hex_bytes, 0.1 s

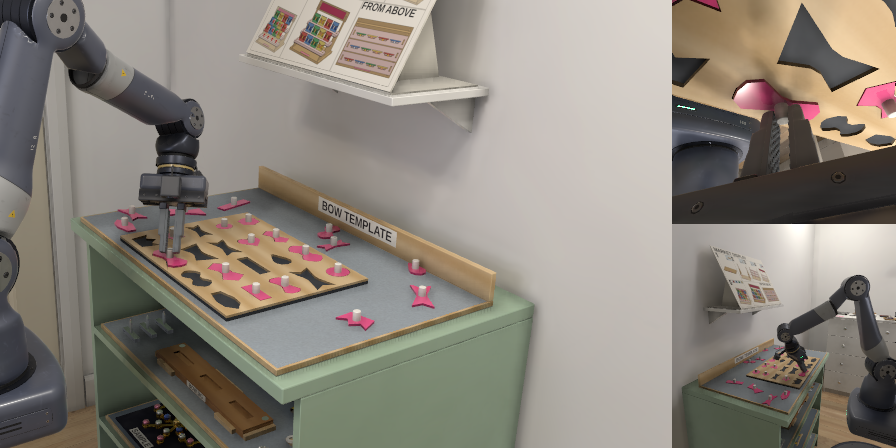R -257 525 1314, 0 87 -50, 100 0 1, 11. Base. Camera 568, 2 34 94, 100 -5 0

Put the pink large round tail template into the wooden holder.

7F97F780F800800800EFE800800800
